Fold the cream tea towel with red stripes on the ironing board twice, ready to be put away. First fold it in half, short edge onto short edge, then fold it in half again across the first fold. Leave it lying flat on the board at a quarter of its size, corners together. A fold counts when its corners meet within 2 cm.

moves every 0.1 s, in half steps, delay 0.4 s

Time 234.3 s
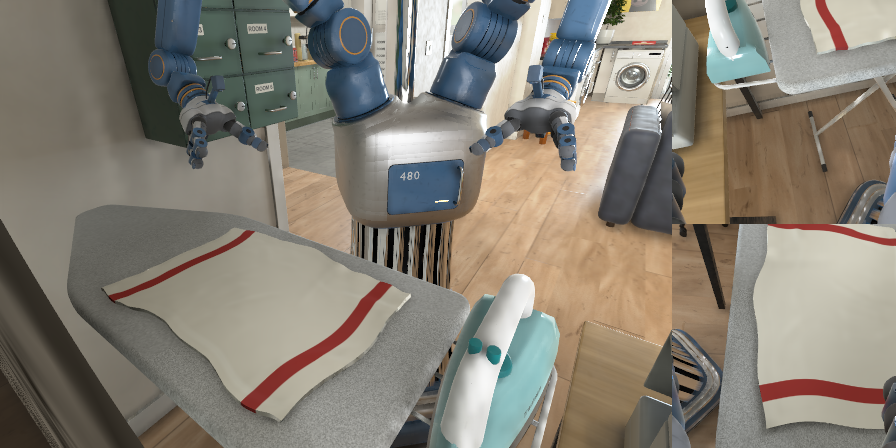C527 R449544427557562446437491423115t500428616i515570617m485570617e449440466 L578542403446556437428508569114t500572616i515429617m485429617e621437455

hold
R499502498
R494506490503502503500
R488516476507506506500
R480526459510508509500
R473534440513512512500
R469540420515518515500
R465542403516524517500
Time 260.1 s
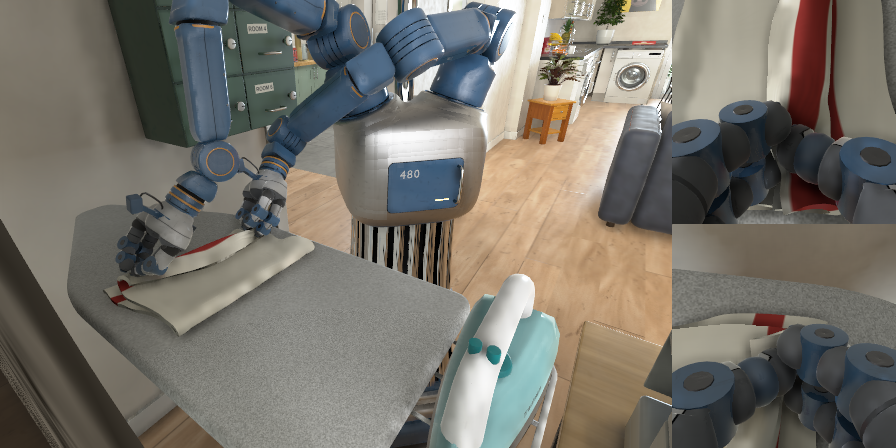C527 R417576379443566451425482563000t500494611i516506613m483510615e455465429 L457577416470562428422527556000t500508611i516494613m484489615e537500436

R550438462 L547432468
R553442461 L550438464
R558454456 L555450460e565462475
R559466454 L558462456e567470475
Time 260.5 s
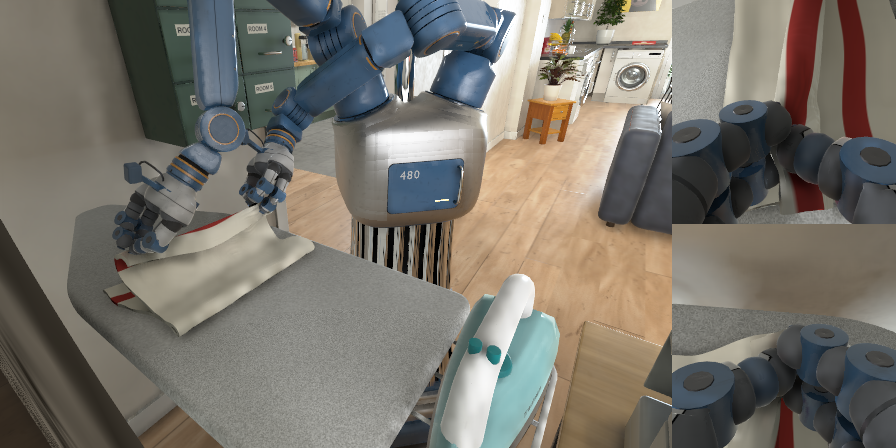C527 R425562373443566451425482563000t500494611i516506613m483510615e464454430 L464561411469562428422527557000t500508611i516494613m484489615e546488431

R550478462 L550476464e555478482
R534488476 L534488476
R510502494 L510502494
R487514509 L487512509
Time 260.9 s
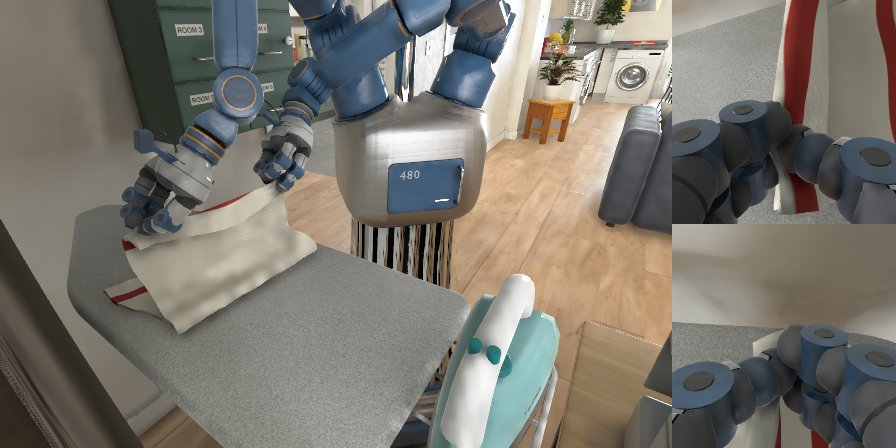C527 R437551364443566451425482563000t500494611i516506613m483510615e474447429 L475549403469562428422527557000t500508611i516494612m484489615e560478425

R471528521 L469526522
R459538528 L458538530
R453544534 L455548535
R452546536 L455554535
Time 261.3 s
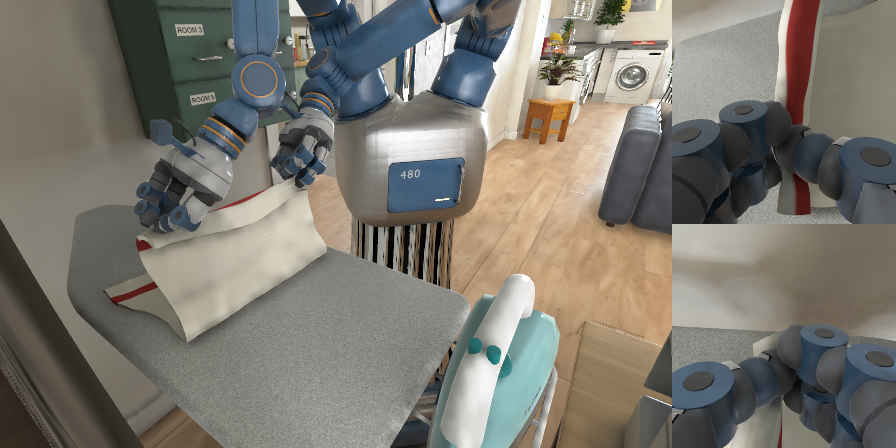C527 R443549360443566451425482563000t500494611i516506613m483510615e476448428 L481548399469562428422527557000t500508611i516494612m484489615e563478424

R455548535 L457556534
R457552534 L460558532
R461550528 L465556528e461548520
R466546524 L471552523e468550518
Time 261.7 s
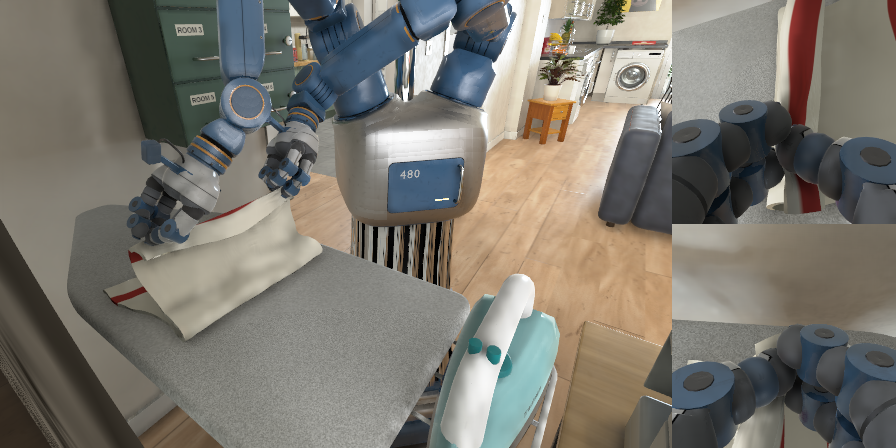C527 R434558366443566451425482563000t500494611i516506613m483510615e468453427 L472557405470562428422527556000t500508611i516494612m484489615e552486428

R476538518 L479542517e475538516
R484530514 L486530513
R491516508 L494518507
R498504501
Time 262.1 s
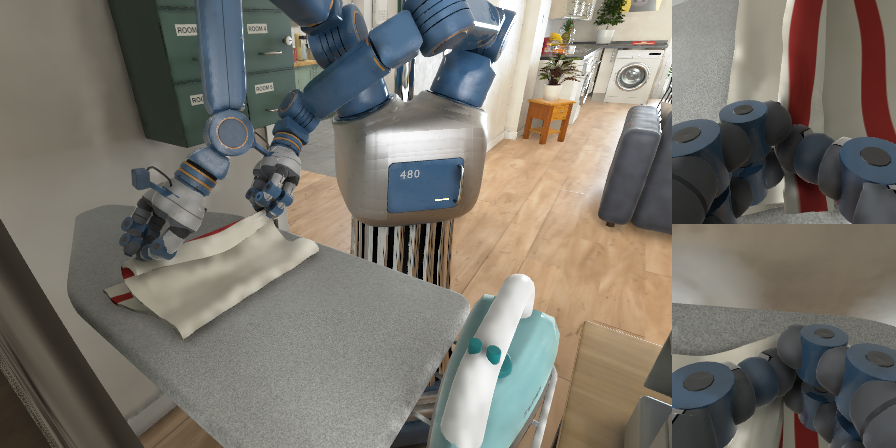C527 R425569373443566451425482563000t500494611i516506613m483510615e461462427 L464569411470562428422528556000t500508611i516494612m484489615e542496432

hold
L500498500
hold
R499502502 L495502505
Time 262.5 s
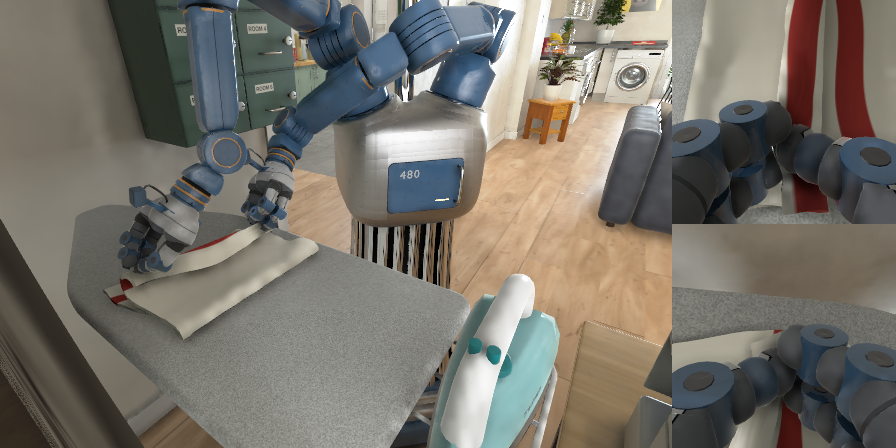C527 R422574375443566451425482563000t500494611i516506613m483510615e459465426 L461575413470562428422528556000t500508611i516494612m484489615e540500434

R498510501 L482510513
R496520501 L468518518
R494522498 L463520514
R495520496 L463518506
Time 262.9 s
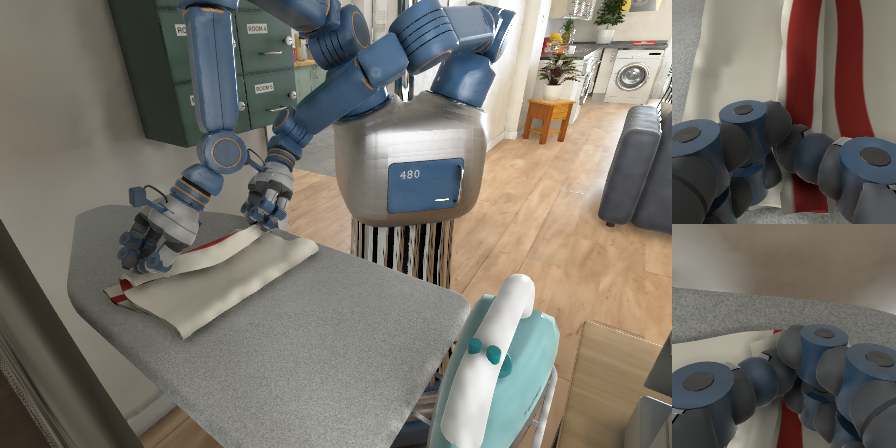C527 R422574375443566451425482563000t500494611i516506613m483510615e459465426 L460575413470562428422527556000t500508611i516494612m484489615e539500434

R494514492 L470512496
R494508492 L478508490
R493504494 L485504487
R495504496 L491502489
